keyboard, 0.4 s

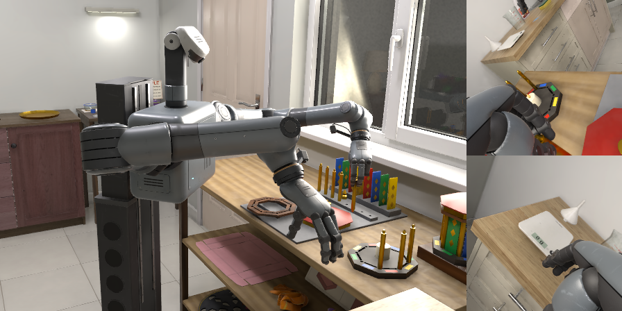R 174 439 909, 0 100 0, 66 0 -75, 96, tips 17 -13 122, 29 106 123, 6 107 125, -18 107 121. L 413 499 1504, 0 100 -2, 8 2 100, 3, tips 16 -38 123, 24 -57 125, 6 -57 124, -14 -42 56. Base. Camera 665, 1 27 96, 100 -2 0

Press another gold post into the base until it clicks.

L> a12 f3 s89 x3
